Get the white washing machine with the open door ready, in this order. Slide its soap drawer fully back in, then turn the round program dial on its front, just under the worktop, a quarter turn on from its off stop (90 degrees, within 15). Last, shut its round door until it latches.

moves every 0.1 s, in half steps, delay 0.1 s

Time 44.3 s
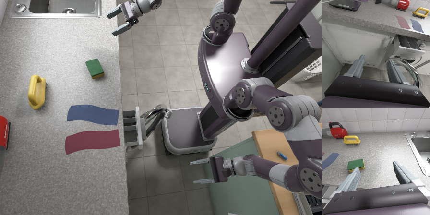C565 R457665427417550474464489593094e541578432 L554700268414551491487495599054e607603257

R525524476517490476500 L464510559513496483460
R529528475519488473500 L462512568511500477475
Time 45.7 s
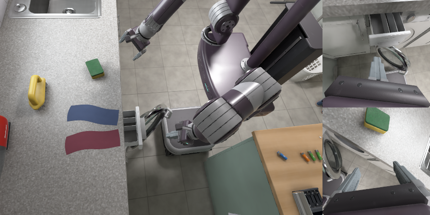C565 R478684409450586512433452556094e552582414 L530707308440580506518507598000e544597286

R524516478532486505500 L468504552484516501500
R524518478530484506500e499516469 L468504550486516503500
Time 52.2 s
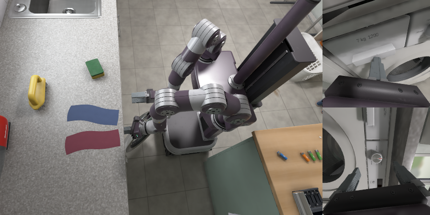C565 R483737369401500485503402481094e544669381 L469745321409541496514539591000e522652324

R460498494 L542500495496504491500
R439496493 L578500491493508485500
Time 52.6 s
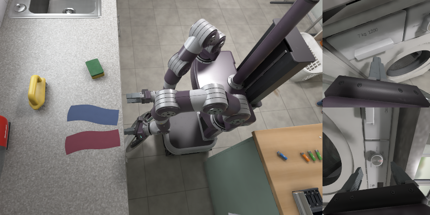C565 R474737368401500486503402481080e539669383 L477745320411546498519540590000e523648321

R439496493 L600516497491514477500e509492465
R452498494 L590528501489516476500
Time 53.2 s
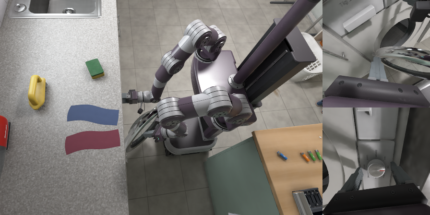C565 R458736366401500485503402481075e532670386 L506754321427568505544542579000e525650314

R500496500500500500460 L562552513491516475500
R500496500500500500490 L552542511491514479500
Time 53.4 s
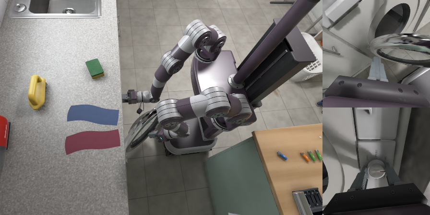C565 R457736366401500485503402481049e531670386 L514760322435575507553540575000e525653314

R500496500500500500490 L530522506495506487500
R500496500500500500490 L511506502
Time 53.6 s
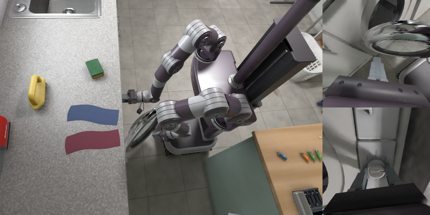C565 R457736366401500485503402481049e531670386 L519765323441580508560538570000e525656314

L502500502500500498500
hold
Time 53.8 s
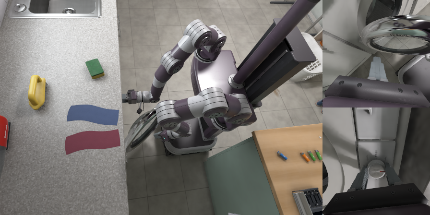C565 R457736366401500485503402481049e531670386 L521766324443582507562537570000e524656315

L500498500
hold
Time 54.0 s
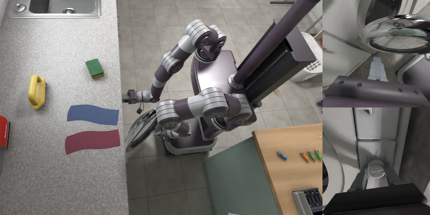C565 R457736366401500485502402481049e531670386 L521767324443582507562536570000e524656315

hold
R500498500484500500500
R500498500464500496500
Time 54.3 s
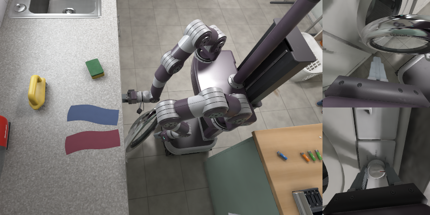C565 R457736366401500485502402483049e532670386 L521766324443582507562536570000e524656315

R500498500435500492500
R500498500410500489500
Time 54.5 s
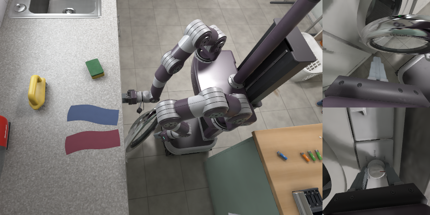C565 R457736366401500485501400494049e532670386 L521766324443582507562537570000e524656315

R500498500399500485500
R500500500397500486500
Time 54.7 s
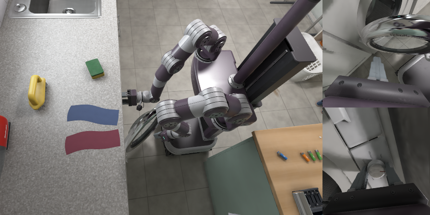C565 R457736366401500485496404528049e532671387 L521766324443582507562537570000e524656315

R500500500397500486500
R500500500399500485500
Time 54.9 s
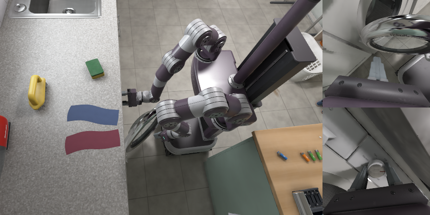C565 R457736366401500485490429570049e533671387 L521766324443582507562537570000e524656315

R500500500415500488500
R500500500435500492500
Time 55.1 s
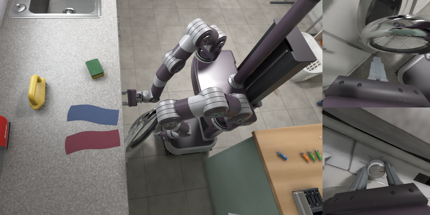C565 R457736366401500485487460591049e534671388 L521766324443582507562537570000e524656315

R500500498464500496500
R500500498489500498500
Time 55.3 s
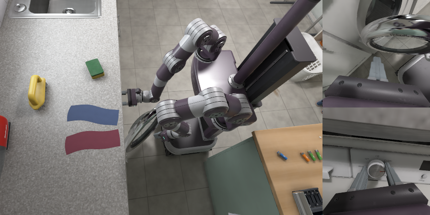C565 R457736366401500485486480597049e534671388 L521766324443582507562537570000e524656315

hold
hold
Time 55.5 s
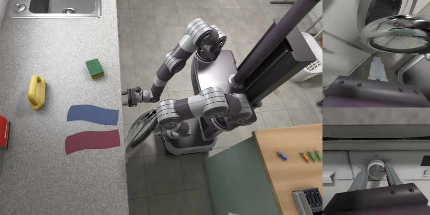C565 R457736366401500486486482597049e534672388 L521766324443582507562537570000e524656315

R500500498500500500540
R500500498500500500540
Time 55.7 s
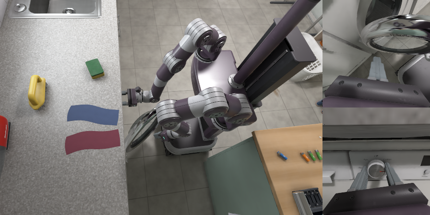C565 R457736366401500486486482597049e534672388 L521766324443582507562537570000e524656315

R500500500502500500540
R502500502502500500512
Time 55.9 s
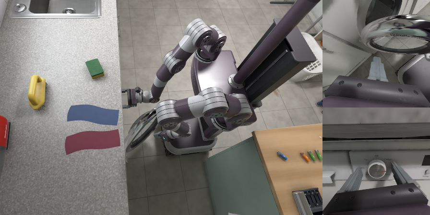C565 R457736366401500485486482597091e534672388 L521767323443582507562536570000e524656315

hold
hold
